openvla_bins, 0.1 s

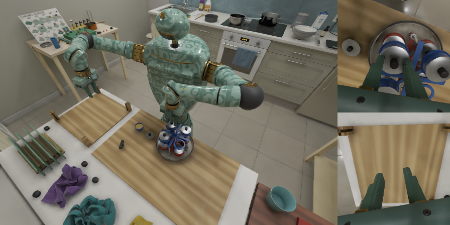R -410 -105 820, 0 67 74, -39 68 -62, 32. L 15 50 793, -1 68 73, 89 34 -31, 32. Base. Camera 773, 0 -68 -74

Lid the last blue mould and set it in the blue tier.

128 128 128 128 128 128 74 128 126 126 128 128 128 74 128 128 128
